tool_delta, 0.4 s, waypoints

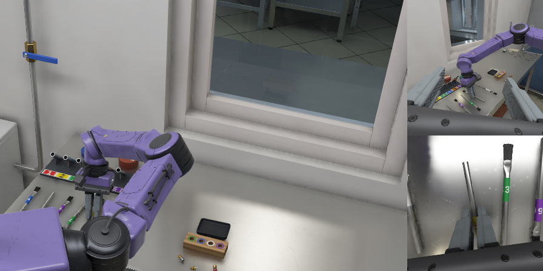R -229 1227 1435, -4 97 -24, -98 0 18, 12. L -527 901 1278, 90 7 42, 41 18 -90, 94. Camera 1243, 3 55 83, 100 -6 0

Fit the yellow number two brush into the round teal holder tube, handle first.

R505500485500500501488 L500500500
